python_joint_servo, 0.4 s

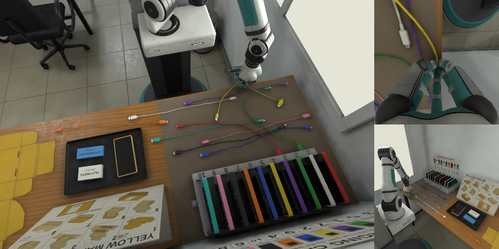R joints -47 23 124 0 33 -76, 346 314 839, 0 0 -100, -55 83 0, 4, tips 0 -9 147, 10 -1 149, 3 7 150, -7 11 148, -8 -1 151. Torso joints 634. Base. Camera 808 -36 1599, -38 6 -92, 20 98 -2
arm.servo_j([-0.828, 0.400, 2.172, 0.006, 0.572, -1.332])
arm.gripper.move(0.004)
arm.move_thumb(0.000, -0.009, 0.147)
arm.move_index(0.010, -0.001, 0.149)
arm.move_middle(0.003, 0.007, 0.150)
arm.move_ring(-0.007, 0.011, 0.148)
arm.move_little(-0.008, -0.001, 0.151)
torso.move(0.634)
base.move(0.000, 0.000, 0.000)

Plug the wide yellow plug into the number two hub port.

arm.servo_j([-0.827, 0.399, 2.178, 0.011, 0.561, -1.338])
arm.gripper.move(0.023)
arm.move_thumb(0.000, -0.032, 0.149)
arm.move_index(0.028, -0.009, 0.148)
arm.move_middle(0.016, 0.023, 0.149)
arm.move_ring(-0.019, 0.025, 0.147)
arm.move_little(-0.027, -0.008, 0.150)
